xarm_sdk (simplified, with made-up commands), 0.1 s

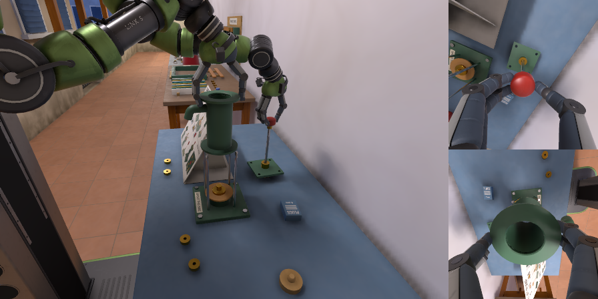R 488 4 1084, 6 -1 -100, -100 2 -6, 96, tips 0 -57 145, 12 56 147, -12 57 146. L 694 138 957, 0 1 -100, 95 32 0, 32, tips 0 25 146, 12 -24 147, -12 -23 147. Base. Camera 378 -580 1259, 18 86 -49, 98 -20 1
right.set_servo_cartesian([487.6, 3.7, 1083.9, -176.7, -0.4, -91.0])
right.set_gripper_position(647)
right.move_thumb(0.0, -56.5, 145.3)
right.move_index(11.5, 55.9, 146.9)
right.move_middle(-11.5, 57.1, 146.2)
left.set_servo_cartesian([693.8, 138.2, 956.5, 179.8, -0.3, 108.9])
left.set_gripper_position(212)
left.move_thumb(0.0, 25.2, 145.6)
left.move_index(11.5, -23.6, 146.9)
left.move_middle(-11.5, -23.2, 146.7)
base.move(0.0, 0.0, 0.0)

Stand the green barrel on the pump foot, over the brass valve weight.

right.set_servo_cartesian([486.9, 4.0, 1083.8, -176.7, -0.4, -91.0])
right.set_gripper_position(546)
right.move_thumb(0.0, -17.7, 142.1)
right.move_index(11.5, 27.3, 146.7)
right.move_middle(-11.5, 24.9, 145.2)
left.set_servo_cartesian([693.0, 138.2, 957.9, 179.8, -0.3, 108.9])
left.set_gripper_position(94)
left.move_thumb(0.0, -5.5, 130.1)
left.move_index(11.5, -0.5, 137.3)
left.move_middle(-11.5, -1.1, 137.2)
base.move(0.2, 0.0, 0.0)
